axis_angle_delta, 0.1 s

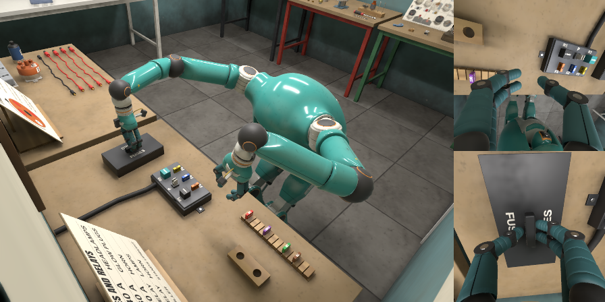R 656 -219 866, -1 8 -100, -19 98 8, 19, tips 0 -18 146, 12 18 147, -12 18 147. L 526 234 968, 8 -25 -96, 28 -92 27, 26, tips 0 22 145, 12 -21 146, -12 -20 146. Base. Camera 906 717 1641, -46 -60 -65, -82 57 6

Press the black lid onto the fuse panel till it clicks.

right position: 0.0 0.0 0.0; gripper: 1.0; thumb: 0.0 0.5 0.0; index: 0.0 -0.5 0.0; middle: 0.0 -0.5 0.0
left position: 0.0 0.0 0.0; thumb: 0.0 0.0 0.0; index: 0.0 0.0 0.0; middle: 0.0 0.0 0.0
base: 0.0 0.0 0.0
